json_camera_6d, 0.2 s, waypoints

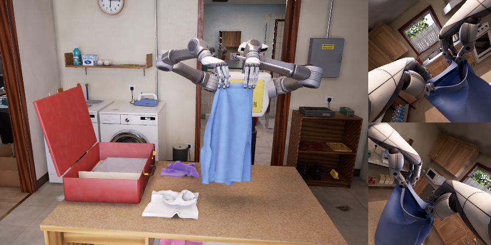R 174 -166 1289, 20 98 3, 52 -8 -85, 0, tips 19 52 132, 27 66 137, 7 63 138, -12 53 131. L 287 -166 1307, -10 99 -3, 12 5 99, 0, tips 19 -53 130, 27 -65 136, 7 -63 136, -11 -57 132. Base. Camera 729, 1 -96 -27
{"right": {"position": [0.174, -0.166, 1.289], "rotation": [0.830, -0.192, 0.524, 0.519, -0.079, -0.851], "gripper": 0.000, "thumb": [0.019, 0.052, 0.132], "index": [0.027, 0.066, 0.137], "middle": [0.007, 0.063, 0.138], "ring": [-0.012, 0.053, 0.131]}, "left": {"position": [0.287, -0.166, 1.307], "rotation": [-0.987, -0.100, 0.125, 0.120, 0.048, 0.992], "gripper": 0.000, "thumb": [0.019, -0.053, 0.130], "index": [0.027, -0.065, 0.136], "middle": [0.007, -0.063, 0.136], "ring": [-0.011, -0.057, 0.132]}, "base": [0.000, 0.000, 0.000]}

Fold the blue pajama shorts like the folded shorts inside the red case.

{"right": {"position": [0.188, -0.162, 1.276], "rotation": [0.847, -0.183, 0.499, 0.494, -0.074, -0.866], "gripper": 0.000, "thumb": [0.023, 0.085, 0.111], "index": [0.020, 0.035, 0.123], "middle": [0.006, 0.045, 0.128], "ring": [-0.012, 0.053, 0.131]}, "left": {"position": [0.301, -0.160, 1.291], "rotation": [-0.984, -0.104, 0.147, 0.142, 0.048, 0.989], "gripper": 0.000, "thumb": [0.022, -0.081, 0.114], "index": [0.021, -0.039, 0.124], "middle": [0.006, -0.050, 0.129], "ring": [-0.011, -0.056, 0.132]}, "base": [0.000, 0.000, 0.000]}
